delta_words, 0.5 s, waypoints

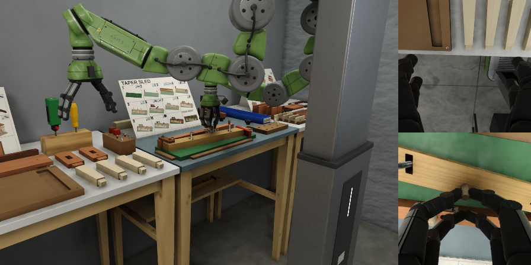R 53 354 1367, 0 100 0, -61 0 -79, 6, tips 19 -9 146, 18 12 146, -18 5 145, -18 -5 145. L -327 193 899, 0 100 0, 73 0 69, 126, tips 18 74 147, 18 -74 147, -18 -74 147, -18 74 147. Base. Camera 436, 0 27 96, 100 -1 0

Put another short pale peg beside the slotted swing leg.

R down 13 close 6t500514493i500479489m500482490r500518490 L right 0 B500500500
